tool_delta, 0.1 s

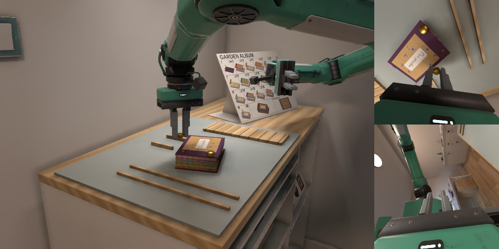R 313 131 863, -4 0 -100, 0 100 0, 22. L -19 248 743, 0 100 0, -93 0 -37, 18. Base. Camera 335, 0 29 96, 100 0 0

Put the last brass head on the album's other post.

R500500500500500500500 L517510502500500492492 B500500500
